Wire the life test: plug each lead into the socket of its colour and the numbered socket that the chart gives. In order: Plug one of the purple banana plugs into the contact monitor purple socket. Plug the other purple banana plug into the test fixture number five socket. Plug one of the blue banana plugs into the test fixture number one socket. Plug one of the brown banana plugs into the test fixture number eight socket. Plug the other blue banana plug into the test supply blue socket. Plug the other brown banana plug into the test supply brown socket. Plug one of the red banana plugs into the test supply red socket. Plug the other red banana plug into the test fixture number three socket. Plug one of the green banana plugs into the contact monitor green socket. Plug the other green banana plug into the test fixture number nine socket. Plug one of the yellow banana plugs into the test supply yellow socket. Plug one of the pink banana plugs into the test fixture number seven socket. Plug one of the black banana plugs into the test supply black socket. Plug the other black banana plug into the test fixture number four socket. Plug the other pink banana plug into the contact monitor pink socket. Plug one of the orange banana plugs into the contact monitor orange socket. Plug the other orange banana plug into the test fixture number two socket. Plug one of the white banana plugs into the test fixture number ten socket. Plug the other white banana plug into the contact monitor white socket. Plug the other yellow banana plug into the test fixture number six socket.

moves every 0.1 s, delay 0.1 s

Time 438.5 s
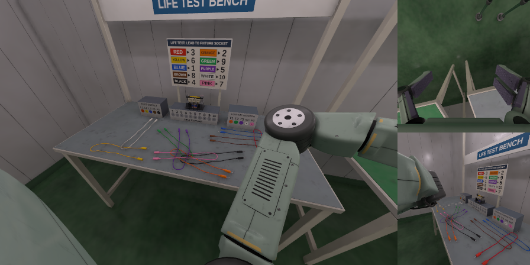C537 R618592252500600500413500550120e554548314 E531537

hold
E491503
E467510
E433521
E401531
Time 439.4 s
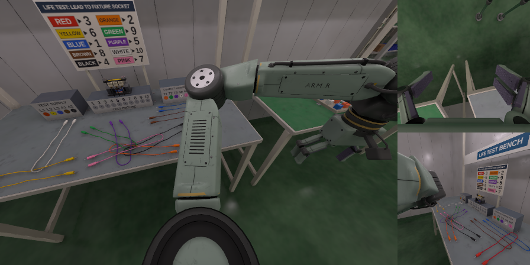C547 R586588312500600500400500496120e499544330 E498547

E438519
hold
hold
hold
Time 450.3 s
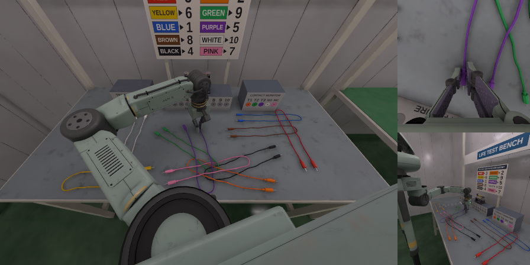C552 R501629358500600499411500454011e428573305 E482552

R516461502501503500500
R533467504500505501500
R549479506500508500500
R560491507500509500500e542491534
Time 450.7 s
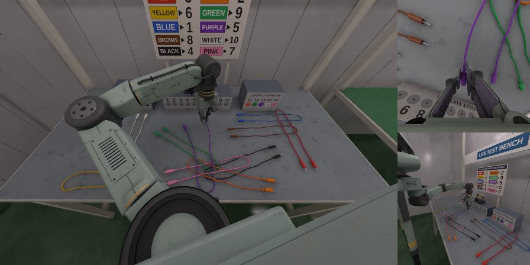C552 R512616359500600500408500460011e433566310 E482552

R563496507500509500500e549492534
R565497508501510500500e553495532
R565498508501510499500e552499527
R566498508501511499500e557498524
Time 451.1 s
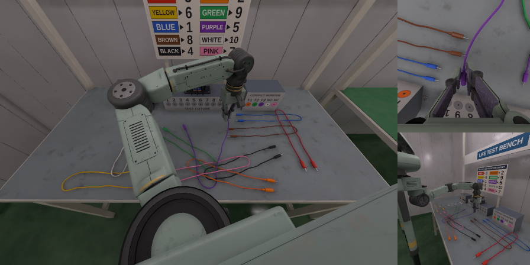C552 R539613362500600499404499474011e454563325 E482552

R564498508501510499500e557497519
R566497508501510499500e561500516
R565498509501510499500e561500511
R561502511501510500500e561501506
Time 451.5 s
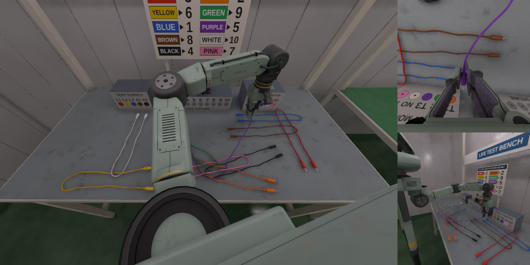C552 R570612366500600499400500490011e486562335 E482552

R556505515501509499500e558504502
R540512520501506499500
R523518524501503499500
R510519523
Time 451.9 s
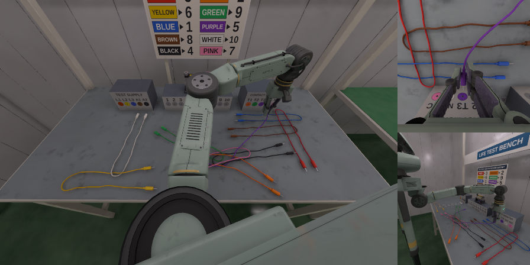C552 R588616374500600499400500500011e507565335 E482552

R502515517501501500500
R499508509
hold
hold
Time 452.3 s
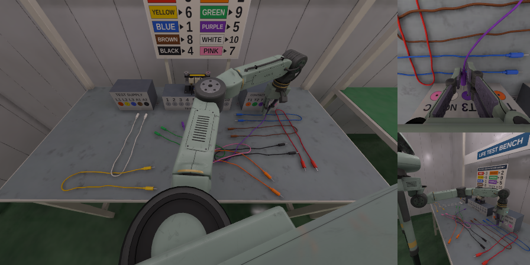C552 R589620378500600500400500501011e510567335 E482552

hold
R500500501
hold
hold
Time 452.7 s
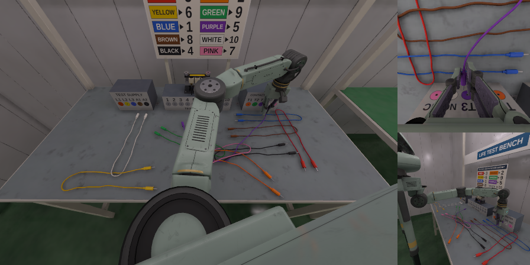C552 R589620379500600500400500501011e510567335 E482552

hold
R498499500500499500500
R496497500500498500500
R496496501500497500500
R496497500500497500500
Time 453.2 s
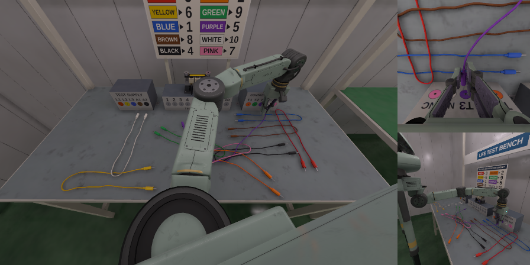C552 R588619379500600500400500499011e509567335 E482552

hold
hold
hold
hold
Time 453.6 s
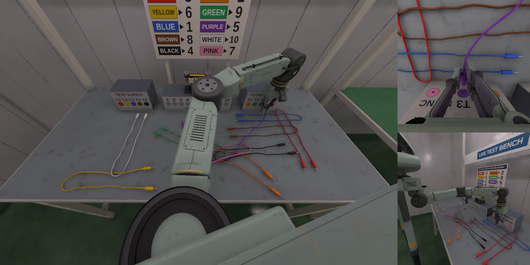C552 R587619379500600500400500497011e508567335 E482552

hold
R500500501
R500499504
R500499505
R500499506
